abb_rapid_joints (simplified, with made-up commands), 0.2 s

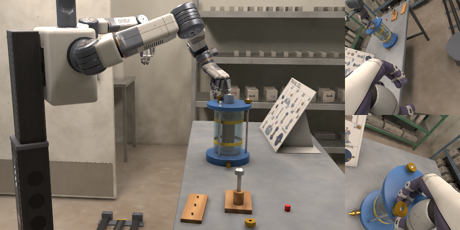R joints 113 20 -123 87 84 -90 128, 616 -180 249, 1 0 -100, 39 -92 0, 21, tips 13 27 124, 24 63 125, 5 64 125, -10 43 56, -22 42 51. L joints 110 53 -114 45 140 -102 -101, 565 457 332, 0 0 -100, 11 99 0, 39, tips 15 -20 125, 23 -73 125, 7 -74 125, -10 -40 66, -21 -39 59. Torso joints 734. Base. Camera -369 -1624 577, 46 86 -23, 88 -47 0
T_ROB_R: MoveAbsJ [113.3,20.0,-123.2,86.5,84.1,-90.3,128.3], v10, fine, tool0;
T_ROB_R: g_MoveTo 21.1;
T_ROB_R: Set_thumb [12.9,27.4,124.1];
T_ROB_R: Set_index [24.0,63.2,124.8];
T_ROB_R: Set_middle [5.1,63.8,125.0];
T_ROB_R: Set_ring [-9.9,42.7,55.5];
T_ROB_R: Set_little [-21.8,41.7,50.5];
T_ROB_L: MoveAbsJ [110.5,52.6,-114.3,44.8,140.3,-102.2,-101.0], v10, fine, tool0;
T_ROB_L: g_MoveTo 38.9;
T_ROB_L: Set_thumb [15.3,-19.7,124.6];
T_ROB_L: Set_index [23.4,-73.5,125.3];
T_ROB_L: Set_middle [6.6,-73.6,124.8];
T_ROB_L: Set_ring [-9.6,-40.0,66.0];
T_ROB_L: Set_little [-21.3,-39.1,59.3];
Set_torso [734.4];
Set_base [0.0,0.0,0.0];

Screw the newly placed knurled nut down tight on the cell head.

T_ROB_R: MoveAbsJ [112.9,19.5,-122.9,85.2,85.5,-92.0,129.6], v30, fine, tool0;
T_ROB_R: g_MoveTo 6.0;
T_ROB_R: Set_thumb [19.2,47.0,118.3];
T_ROB_R: Set_index [22.1,54.8,122.2];
T_ROB_R: Set_middle [5.1,53.4,120.7];
T_ROB_R: Set_ring [-10.0,43.0,55.2];
T_ROB_R: Set_little [-21.4,41.7,50.5];
T_ROB_L: MoveAbsJ [110.7,52.9,-114.4,45.4,140.2,-102.1,-100.7], v20, fine, tool0;
T_ROB_L: g_MoveTo 38.7;
T_ROB_L: Set_thumb [15.1,-19.8,124.5];
T_ROB_L: Set_ring [-9.7,-40.0,65.8];
T_ROB_L: Set_little [-21.0,-38.8,58.4];
